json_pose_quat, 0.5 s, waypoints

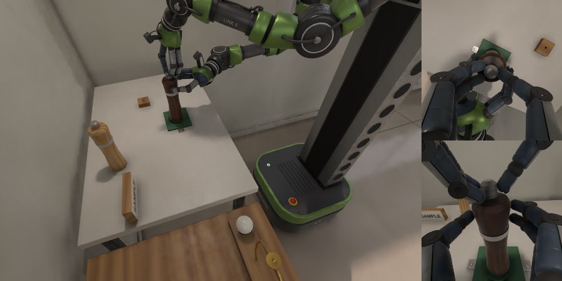R 659 -158 166, 99 6 -8, 6 -100 1, 53, tips 0 -35 145, 12 35 147, -12 34 146. L 660 -160 212, 21 9 -97, 35 -94 -2, 18, tips 0 17 144, 12 -18 146, -12 -18 145. Base. Camera 724 511 564, -20 -66 -73, -95 32 -3
{"right": {"position": [0.659, -0.158, 0.166], "rotation": [0.018, -0.736, -0.024, -0.676], "gripper": 0.053, "thumb": [0.000, -0.035, 0.145], "index": [0.012, 0.035, 0.147], "middle": [-0.012, 0.034, 0.146]}, "left": {"position": [0.660, -0.160, 0.212], "rotation": [0.028, -0.978, -0.175, -0.110], "gripper": 0.018, "thumb": [0.000, 0.017, 0.144], "index": [0.012, -0.018, 0.146], "middle": [-0.012, -0.018, 0.145]}, "base": [0.000, 0.000, 0.000]}

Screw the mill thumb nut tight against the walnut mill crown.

{"right": {"position": [0.656, -0.158, 0.166], "rotation": [-0.047, -0.734, 0.050, -0.675], "thumb": [0.000, -0.036, 0.146], "middle": [-0.012, 0.035, 0.146]}, "left": {"position": [0.662, -0.162, 0.213], "rotation": [0.043, -0.927, -0.355, -0.115], "gripper": 0.024, "thumb": [0.000, 0.021, 0.145], "index": [0.012, -0.020, 0.147], "middle": [-0.012, -0.020, 0.146]}}
